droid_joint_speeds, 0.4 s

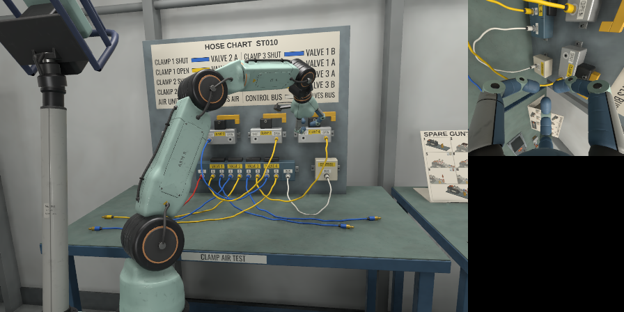R joints 49 15 66 39 58 -24, 526 -383 325, 68 -12 -72, 59 -49 64, 24, tips 0 -20 133, 17 10 133, -18 10 132. Torso joints 151. Base. Camera -699 -310 463, 97 16 -19, 15 -99 -4

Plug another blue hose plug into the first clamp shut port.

[-0.09, -0.29, 0.33, 0.07, 0.45, -0.46, 0.83, 0.000, 0.000, 0.000, 0.000, 0.000, 0.000, 0.000, 0.000, 0.000, 0.000, 0.000, 0.000, 0.000]
